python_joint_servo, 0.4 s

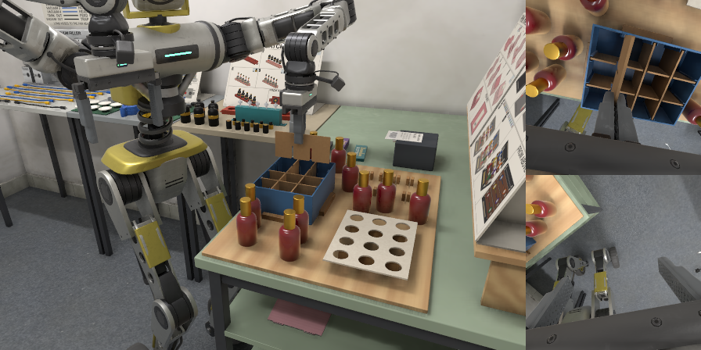R joints -15 128 32 126 -53 78 -132, 317 -249 270, 0 0 -100, 0 -100 0, 110. L joints 111 45 -111 122 -80 78 -84, 360 153 153, -1 0 -100, 38 -93 0, 2. Torso joints 391. Base. Camera 960 -537 478, -66 62 -42, 69 72 -3
right.servo_j([-0.259, 2.236, 0.555, 2.204, -0.924, 1.363, -2.303])
right.gripper.move(0.110)
left.servo_j([1.940, 0.777, -1.931, 2.127, -1.391, 1.358, -1.472])
left.gripper.move(0.002)
torso.move(0.391)
base.move(0.000, 0.000, 0.000)

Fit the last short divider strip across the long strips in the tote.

right.servo_j([-0.262, 2.236, 0.555, 2.205, -0.927, 1.360, -2.302])
left.servo_j([1.852, 0.763, -1.987, 2.125, -1.505, 1.281, -1.445])
left.gripper.move(0.000)
torso.move(0.392)
